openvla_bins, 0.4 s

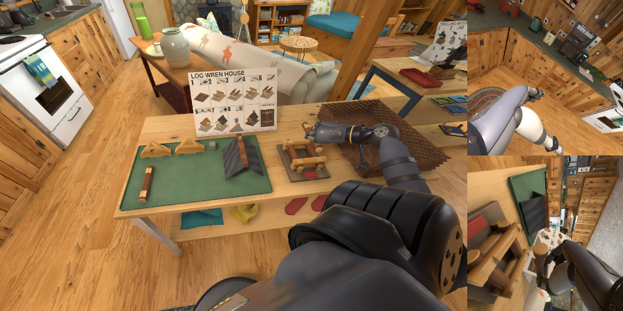R 312 -78 693, -10 -18 98, -100 0 -10, 11, tips 15 28 124, 15 64 125, 7 45 62, -10 42 56, -22 41 51. L -578 66 102, -46 -29 84, 74 -65 18, 96, tips 15 12 123, 21 -106 124, 4 -106 125, -13 -107 122, -28 -104 102. Base. Head -36 48. Camera 622, -1 -65 -76

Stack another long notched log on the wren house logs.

152 150 149 136 118 124 0 128 128 128 128 128 128 128 128 128 128 128 128 128 128 128 128 128 128 128 128 128 255 128 128 128 128 128 128 128 128 128 128 128 128 128 128 128 128 128 128 128 128
